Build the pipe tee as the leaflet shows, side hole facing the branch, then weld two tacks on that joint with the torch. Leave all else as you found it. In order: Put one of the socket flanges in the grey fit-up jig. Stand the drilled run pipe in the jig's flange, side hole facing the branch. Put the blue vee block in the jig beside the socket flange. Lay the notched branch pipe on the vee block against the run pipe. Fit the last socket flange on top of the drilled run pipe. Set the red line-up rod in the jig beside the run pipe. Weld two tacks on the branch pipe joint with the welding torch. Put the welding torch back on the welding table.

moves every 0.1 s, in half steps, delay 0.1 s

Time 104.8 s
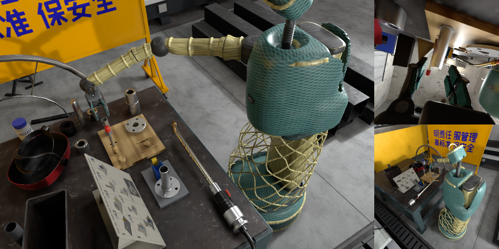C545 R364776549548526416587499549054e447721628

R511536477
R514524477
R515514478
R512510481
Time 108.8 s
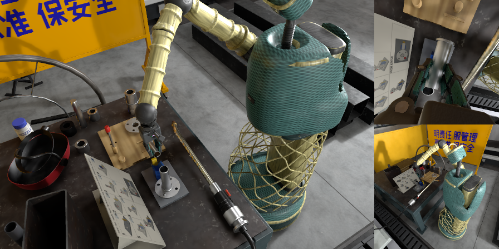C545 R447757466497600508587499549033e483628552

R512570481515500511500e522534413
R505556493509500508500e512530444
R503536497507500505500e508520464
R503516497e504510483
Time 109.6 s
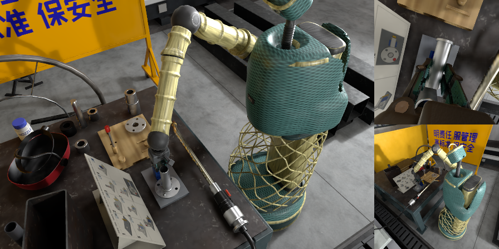C545 R450774459488597522587499549033e489636530

hold
R501498501
hold
hold
hold
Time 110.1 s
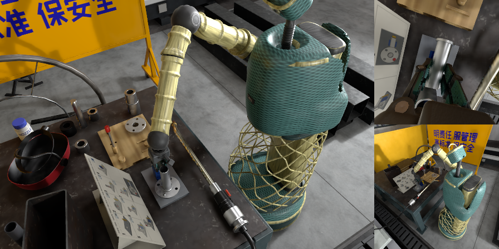C545 R451774460488597522587499549033e489636530

R501500499
R502502493
R502502490501502501500
R502504493
R501508499
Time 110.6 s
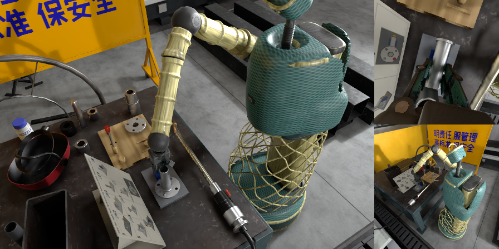C545 R451775458488597523587499549033e489637528

R500510500
R500510500
R500510500
R500510500
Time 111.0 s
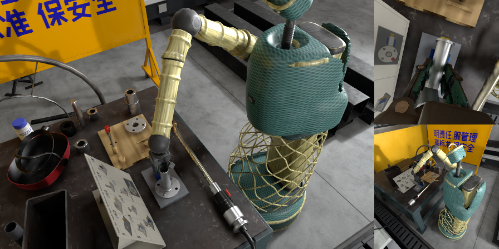C545 R451777458488597523587499549033e489638527

R500510503
R500510503
R500510503
R501510501e493508498
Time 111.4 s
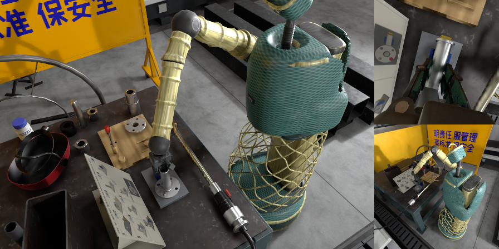C545 R451780458488597522587499549033e489639526

R499510501e493508498
R499510501
hold
R501498501
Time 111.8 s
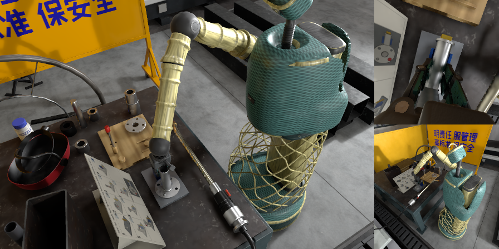C545 R451781458488597523587500549033e488641526

hold
hold
hold
hold
hold
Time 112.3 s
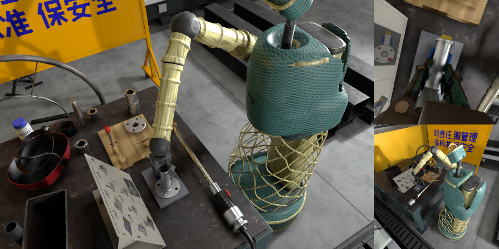C545 R451781458488597523587499549033e488641526

R499500501500500500513
hold
hold
hold
R503490500
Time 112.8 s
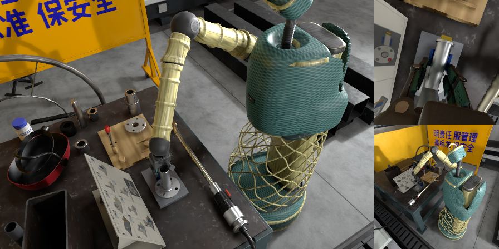C545 R451781458488597522587499549046e488641526

R503474500
R500456500
R500440500500500500497e510468523
R500434500e510466529
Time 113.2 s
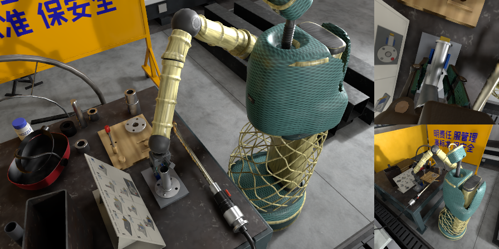C545 R451776458488597523587500549046e490637527

R500436500e511468525
R501448501e512476519
R500462500e508482515
R501480499e502492509
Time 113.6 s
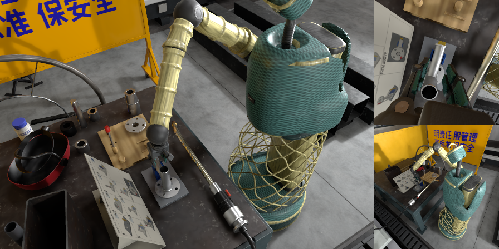C545 R451763458488597522587500549043e492631533

hold
R500498500
hold
hold
hold
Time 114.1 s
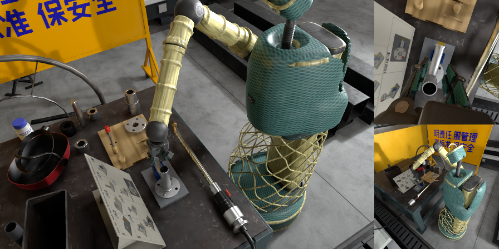C545 R451760458488597523587500549043e492629534

R499500501
R497500505499498499500
R494500511495498497500e495494515
R488500516493496495500e493492519
R485500519493496495500e489494526
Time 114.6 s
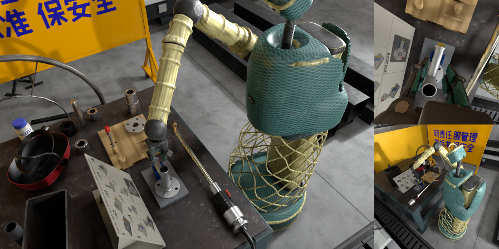C545 R450760460489597520587499550043e492629535

R482500522490494495500e485492532
R479502527489494494500e485490537
R477500531488494495500e483490544
R475500535486492494500e482492551
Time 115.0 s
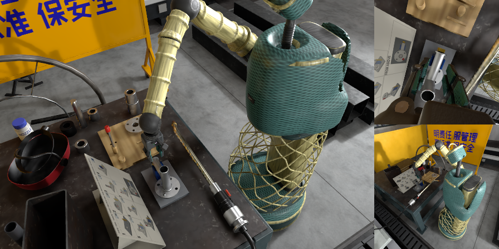C545 R445760465493599513585499553043e489627542

R472500538483492493500e481490557
R472502541482492495500e480490561
R472500544480490496500e481490566
R470500548479490497500e480490571
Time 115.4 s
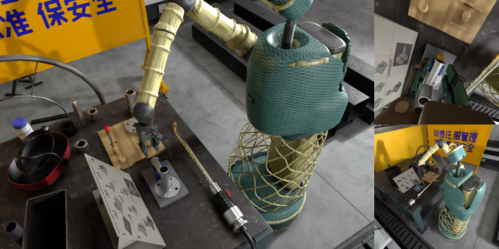C545 R439761474496600500581503559043e485625554

R469500552477490499500e480492577
R470502556477492499500e481496581
R470502556477492502500e484498584
R471502558476492506500e484498587
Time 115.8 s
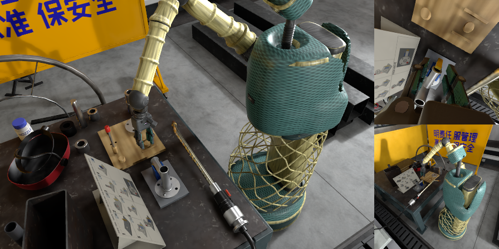C545 R433761485498598482577513563043e480624570

R473502559476492506500e487500590
R474502564477494507500e488504591
R474504564477496510500e491508594
R476504567477496513500e493510595
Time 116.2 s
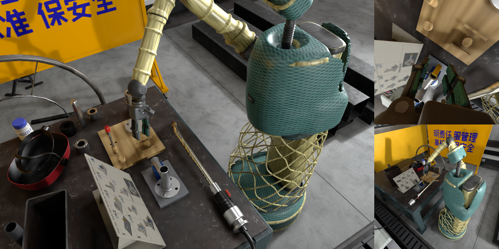C545 R426762499494593465572528563043e477624590

R479506567478496514500e496514595
R481506568479498516500e498516593
R483508568482500516500e499518592
R486510569483502517500e502522592
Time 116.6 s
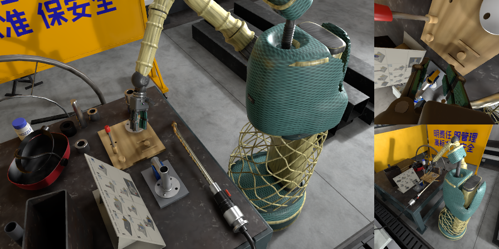C545 R422763514485585449566546559043e476627611

R489514569486504518500e505526590
R493514568489504518500e507526585
R495514566489506518500e508528581
R499516565492506518500e510528577
